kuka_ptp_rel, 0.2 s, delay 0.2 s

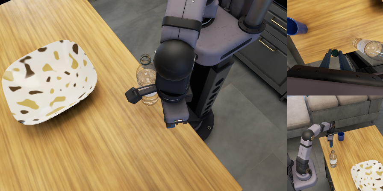R joints -40 20 99 0 62 -116, 375 262 146, -1 -1 -100, -41 -91 2, 31. Torso joints 872. Camera 524 436 706, -20 -44 -88, -84 54 -8

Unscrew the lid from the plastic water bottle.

PTP_REL {A1 -0.16, A2 4.51, A3 1.66, A4 0.09, A5 -6.26, A6 0.99}
GRIP(20.8)
